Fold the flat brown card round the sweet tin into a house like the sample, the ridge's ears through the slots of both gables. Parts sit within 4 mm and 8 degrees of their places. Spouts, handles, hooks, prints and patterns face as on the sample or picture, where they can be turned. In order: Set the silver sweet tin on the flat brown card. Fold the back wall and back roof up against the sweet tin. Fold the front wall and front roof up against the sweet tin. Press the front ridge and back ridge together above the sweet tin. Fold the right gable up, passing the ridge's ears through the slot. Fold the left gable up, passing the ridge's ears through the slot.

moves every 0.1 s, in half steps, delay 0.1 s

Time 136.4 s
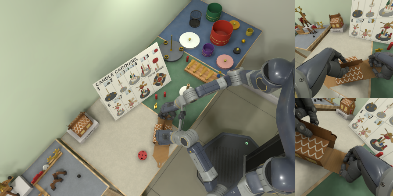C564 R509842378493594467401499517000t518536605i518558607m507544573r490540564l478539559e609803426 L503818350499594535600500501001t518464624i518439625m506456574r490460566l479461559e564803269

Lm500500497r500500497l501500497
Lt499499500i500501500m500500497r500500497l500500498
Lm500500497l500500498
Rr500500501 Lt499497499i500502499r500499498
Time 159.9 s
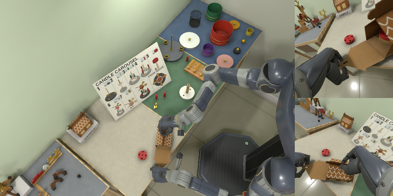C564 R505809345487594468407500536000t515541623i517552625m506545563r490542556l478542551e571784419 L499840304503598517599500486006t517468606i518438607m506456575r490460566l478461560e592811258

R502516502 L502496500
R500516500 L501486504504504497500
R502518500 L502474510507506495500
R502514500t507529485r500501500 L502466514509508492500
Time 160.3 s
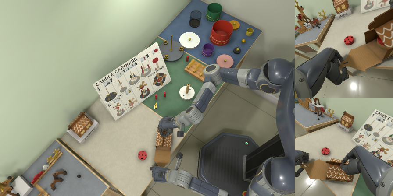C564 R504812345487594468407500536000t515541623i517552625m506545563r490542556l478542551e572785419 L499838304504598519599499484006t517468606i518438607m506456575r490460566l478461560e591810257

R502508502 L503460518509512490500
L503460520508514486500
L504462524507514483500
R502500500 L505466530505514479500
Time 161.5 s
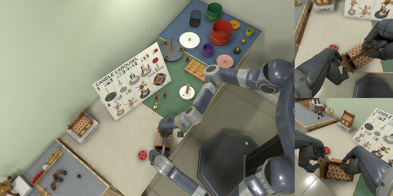C564 R504814345487594468407500536000t515541623i517552625m506545563r490543556l478542551e573786419 L503823325546583530588460473007t517468606i518437607m506456575r490460566l478461560e560795255

L503500504
hold
hold
L503498508502494500500
L504498513502488500500
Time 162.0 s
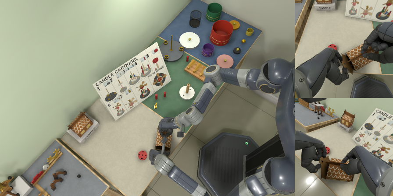C564 R505814345487594468407500536000t515541623i517552625m506545563r490543556l478542551e573786419 L503823325547583531588460475007t517468606i518437607m506456575r490460566l478461560e560796255

L505498515502488500500
L504498513502490500500
L504498511502492500500
L504498511502492500500
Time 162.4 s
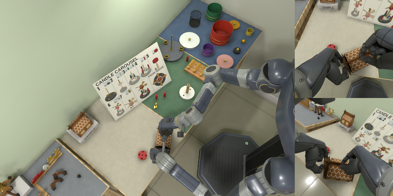C564 R505814345487594468407500536000t515541623i517552625m506545563r490543556l478542551e573786419 L504823329544582536590459482007t517468606i518437607m506456575r490460566l478461560e561797257

L502500512502490500500
L502500512504490499500
L504498511504492499500
L504498511502494500500
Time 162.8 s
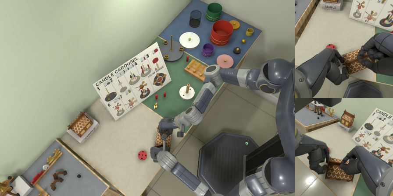C564 R504814345487594468407500536000t515541623i517552625m506545563r490543556l478542551e573786419 L504823331542581541590459488006t517468606i518437607m506456575r490460566l478461560e562798258

L503498508500496502500
Lt502500500
L504498499500500500500
L503498495t503500501i500501501
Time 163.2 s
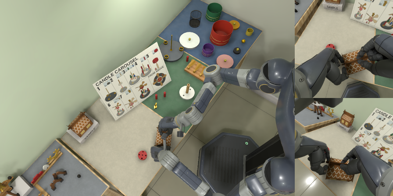C564 R504814346487594469407500537000t515541623i517552625m506545563r490543556l478542551e573786419 L504823332540581543591460491006t516468606i518437607m506456575r490460566l478461560e563799258

L501498492e499494492
L500498490
L500500490
L500500490i500500499
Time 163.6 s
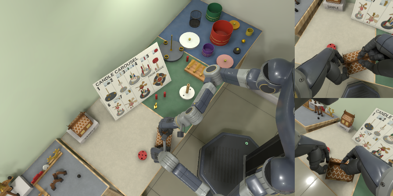C564 R505814345487594468407500536000t515541623i517552625m506545563r490543556l478542551e573786419 L504822331540581543591459490006t518468607i518438608m506457575r490460566l478461560e563799257

Lt499500499
hold
Rt508530485
Lt499500500
Rt506523490i504477489 L502498498t499505500i499496500
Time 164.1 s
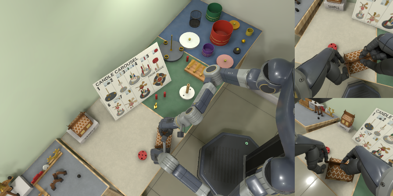C564 R505814345487594468407500536000t516541623i517552625m506545563r490543556l478542551e573786419 L504822329541581543591459490006t518468606i518438608m506457575r490460566l478461560e564799257

Rt502508497i501492497 L501496484500500502500t499512501i499487500
Rt500499500i500501500 L503492467501498506500t498516505i497480507
Rt500498500i500502500 L510482466505496515500t498517513i498480516
Rt500497500i500503500 L517470469506494525500t499516515
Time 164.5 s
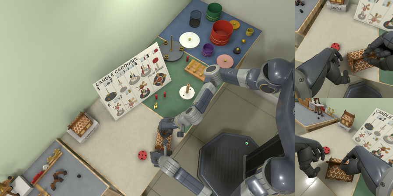C564 R504814345487594468407500536000t515539624i517553625m506545563r490543556l478542551e573786419 L504821324537582544592463491027t516481609i516422612m506457575r490460566l478461560e566800255

Rt500497500i499504500 L521464470507492531500t499511511
R502498502t500487500i498514500m500498503r500499502l500499504 L523462470508492535500i500497502
R502482500t500480500i499521500m500498505r500498506l500499503 L523462470508492535500e584536516
R502466502t500474500i499526500m500499507r500499504l501498506 L523464470508492533500t500501501e584534530
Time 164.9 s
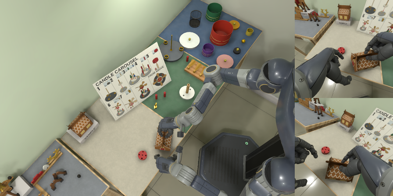C564 R505814345488594468407500536007t515531624i516562625m506544565r490542557l478541552e573786419 L507814318513585551599487495045t515494623i515412624m506457575r490460566l478461560e582807255

R503460508498500502500t500477500i500523500l501499502 L523466470508492533500e586532552
R509460517497500505500m500501506r500498503l500500502 L522466474507492531500
R521466539493498509500r500498504l500500502e533504541 L517472479506494523500t500501500
R531474564490494514500m500500503e569520561 L512482486505496515500
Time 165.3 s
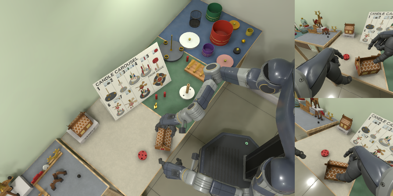C564 R506805348485593466407498536045t515506624i515588625m506543572r490540562l478540556e572784421 L511806311489582556599512502047t515495624i515411624m506457575r490460566l478461560e601815267

R537478575487492516500e598532566 L507492495502498510500
R540480578485494519500r500501501l500500502e616532560 L504498499
R539480577487494518500r500501501e622526548
R536480571489494516500r500501501l501500501e618518537
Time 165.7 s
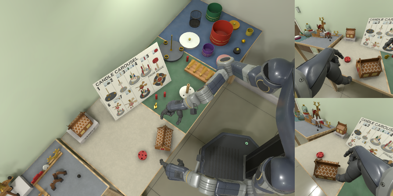C564 R513800364475586456406489532047t515504624i515589625m506543574r490540565l478540558e592790434 L512804310483580557598518503047t515496624i515411624m506457575r490460566l478461560e607816277

R530482556490496514500
R521488539491498510500l501499501
R510494521
hold
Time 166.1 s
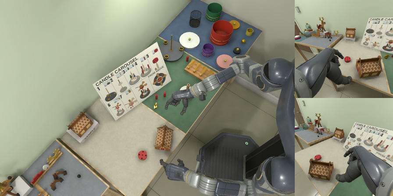C564 R519797375468581450406482531047t515504624i515589625m506543574r490540566l479539560e614793440 L512804310483581557598518503047t515496624i515411624m506457575r490460566l478461560e607816277

hold
hold
hold
hold
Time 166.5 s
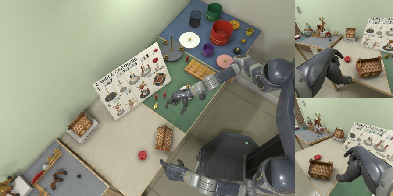C564 R519797375469581450406483531047t515504624i515589625m506543574r490540566l479539560e615793440 L511804310484581557598518503047t515496624i515411624m506457575r490460566l478461560e607816276

hold
hold
hold
hold
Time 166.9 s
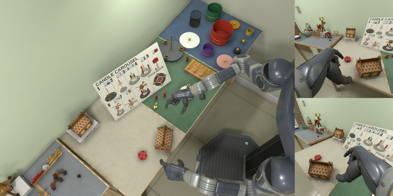C564 R519797375469581450406483531047t515504624i515589625m506543574r490540566l479539560e615793440 L512804310484581557598518503047t515496624i515411624m506457575r490460566l478461560e607816277

hold
hold
hold
hold
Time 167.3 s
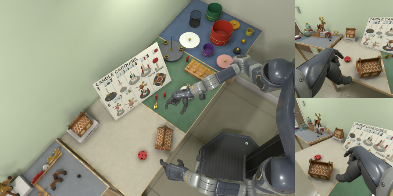C564 R519797375469581450406483531047t515504624i515589625m506543574r490540566l479539560e615793440 L512804310484581557598518503047t515496624i515411624m506457575r490460566l478461560e607816277

done
